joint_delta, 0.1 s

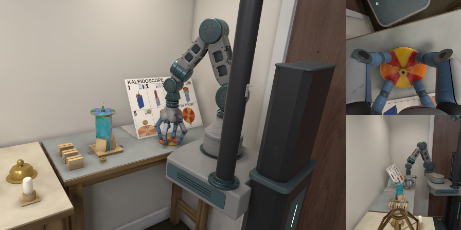R joints 64 -78 17 136 0 27 -8, 397 -80 19, 0 0 -100, 92 38 0, 72, tips 0 -46 157, 46 0 157, 0 45 157, -46 0 157. Torso joints 547. Base. Camera -386 740 518, 65 -69 -32, -71 -70 7

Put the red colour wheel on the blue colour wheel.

R498500468500501533502485t500509498i486500497m500486497r514500497 B500500500
